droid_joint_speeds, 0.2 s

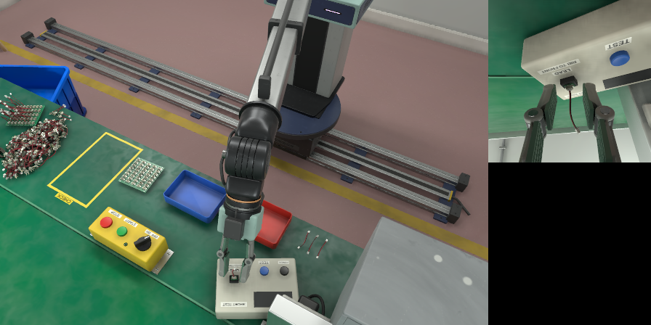R joints -16 91 268 255 1 -58 6, 1114 306 75, 52 16 -84, -18 98 8, 30. Torso joints 517. Camera 1376 473 786, -55 -31 -78, -49 87 0

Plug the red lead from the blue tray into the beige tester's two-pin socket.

[-0.02, 0.05, -0.050, -0.049, -0.08, 0.05, 0.02, 0.69, 0.000]
